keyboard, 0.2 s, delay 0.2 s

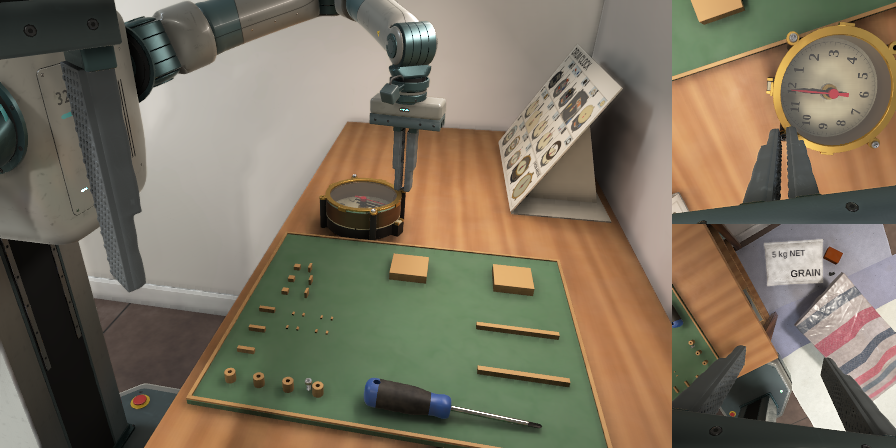R -156 161 216, 0 100 0, -74 0 -67, 92. L 128 428 945, 0 100 0, -93 0 36, 7. Base. Camera 508, 0 48 88, 100 0 0

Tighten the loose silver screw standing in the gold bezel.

L> e23 x7
